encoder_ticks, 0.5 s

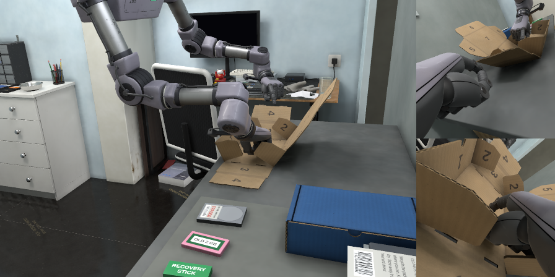R joints 11 -7 81 38 -81 -91, 477 -85 843, 18 14 -97, 6 99 15, 0, tips 33 78 95, 26 110 121, 5 40 64, -11 38 59, -27 36 54. L joints -6 41 86 106 -59 -75, 414 342 897, 16 -44 -88, -59 68 -44, 0, tips 33 -78 95, 26 -110 122, 5 -40 64, -11 -38 59, -27 -36 54. Torso joints 666. Base. Camera 753 -1077 1297, -38 86 -34, 92 38 -5
2176,1970,2973,2486,1130,1016,0,33,78,95,26,110,121,5,40,64,-11,38,59,-27,36,54,1977,2513,3031,3256,1374,1195,0,33,-78,95,26,-110,122,5,-40,64,-11,-38,59,-27,-36,54,666,0,0,2048

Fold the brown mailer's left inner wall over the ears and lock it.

2159,1960,3126,2433,1023,1188,0,33,78,94,25,101,124,5,40,64,-11,38,59,-27,36,54,1976,2515,3033,3256,1375,1197,0,33,-79,94,26,-110,122,5,-40,64,-11,-38,59,-27,-36,54,666,0,0,2048
